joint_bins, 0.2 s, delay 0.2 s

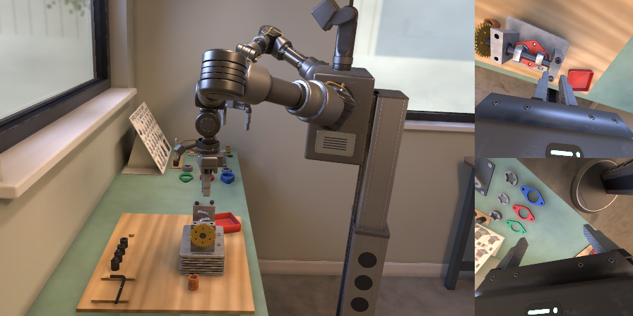R joints 120 32 -113 124 -71 17 -67, 446 -218 1146, 0 0 -100, -92 39 0, 110. L joints 115 50 -123 131 -70 3 11, 404 330 1065, 0 0 -100, 40 -91 0, 21. Torso joints 849. Base. Camera 88 1431 1533, 19 -93 -30, -97 -22 6

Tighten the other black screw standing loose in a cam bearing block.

128 128 128 128 128 128 128 255 127 129 131 132 126 127 210 49 128 128 128 128
